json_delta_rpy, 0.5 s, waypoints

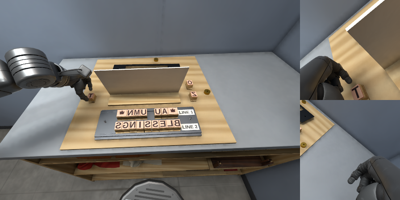R 388 -401 1106, 0 0 -100, 99 17 0, 25, tips 15 19 124, 15 75 125, 6 43 74, -10 40 66, -22 39 60. L 446 302 914, 0 0 -100, -99 -16 0, 25, tips 15 -19 124, 15 -75 125, 7 -43 74, -10 -40 66, -22 -39 59. Base. Head 7 42. Camera 147 9 1272, 63 9 -77, 12 -99 -2

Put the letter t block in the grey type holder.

{"right": {"position": {"x": 0.0, "y": 0.1, "z": 0.0}, "thumb": {"thumb_x": 0.7, "thumb_y": -0.6, "thumb_z": 0.0}, "middle": {"middle_x": 0.0, "middle_y": 0.0, "middle_z": 0.1}, "ring": {"ring_x": -0.1, "ring_y": 0.0, "ring_z": 0.0}, "little": {"little_x": 0.5, "little_y": 0.8, "little_z": -0.8}}, "left": {"position": {"x": 1.5, "y": -2.0, "z": -18.6}, "rotation": {"roll": 0.0, "pitch": -0.1, "yaw": 0.0}, "grip": 0.18, "thumb": {"thumb_x": 0.0, "thumb_y": -4.3, "thumb_z": 0.0}, "index": {"index_x": 0.0, "index_y": 4.7, "index_z": 0.0}, "middle": {"middle_x": 0.0, "middle_y": -0.1, "middle_z": -0.7}, "ring": {"ring_x": 0.0, "ring_y": 0.0, "ring_z": -0.5}, "little": {"little_x": 0.2, "little_y": -0.1, "little_z": -0.1}}, "base": {"forward": 0.0, "left": -0.1, "turn_left": 0.0}}
